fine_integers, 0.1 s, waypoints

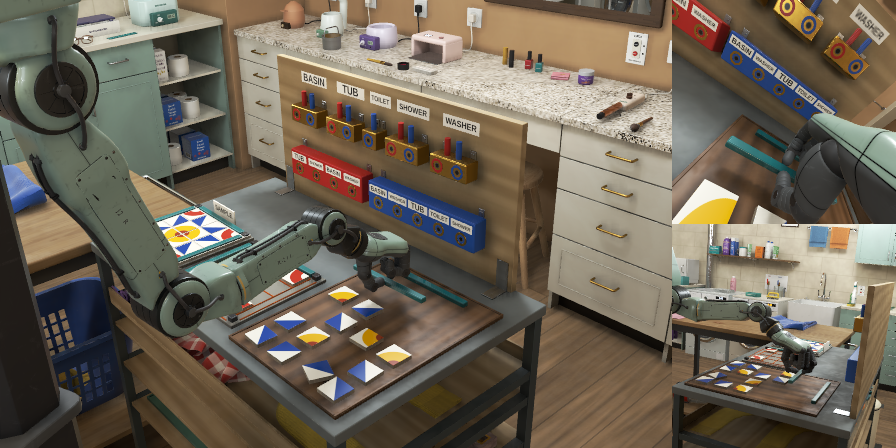R 700 -184 44, 20 -8 -98, 88 -44 21, 3, tips 22 40 129, 24 70 131, 8 54 76, -13 51 68. Base. Camera -563 -786 893, 78 44 -45, 48 -88 -4
69958,-18375,4389,25191,15629,1867,300,2194,3981,12874,2420,7007,13054,831,5375,7558,-1339,5077,6761,0,0,0

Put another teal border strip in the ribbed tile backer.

65137,-7631,4158,25251,15622,1865,0,2323,5143,12326,2637,6089,12562,831,5377,7546,-1336,5063,6762,-2,0,14
